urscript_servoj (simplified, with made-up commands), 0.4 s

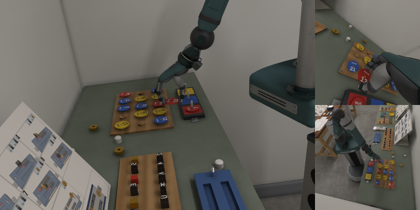R joints -54 21 134 -13 0, 313 376 74, 0 0 -100, 59 81 0, 43, tips 15 17 124, 22 75 125, 4 75 125. Torso joints 683. Base. Camera -568 743 508, 85 -30 -42, -38 -92 -11
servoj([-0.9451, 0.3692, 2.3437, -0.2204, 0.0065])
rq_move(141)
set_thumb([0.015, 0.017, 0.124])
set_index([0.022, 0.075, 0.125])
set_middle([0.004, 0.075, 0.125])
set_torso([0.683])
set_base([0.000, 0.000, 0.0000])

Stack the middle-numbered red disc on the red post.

servoj([-0.8471, 0.2986, 2.5292, -0.3278, 0.0027])
rq_move(181)
set_thumb([0.016, 0.028, 0.122])
set_index([0.021, 0.068, 0.124])
set_middle([0.004, 0.072, 0.124])
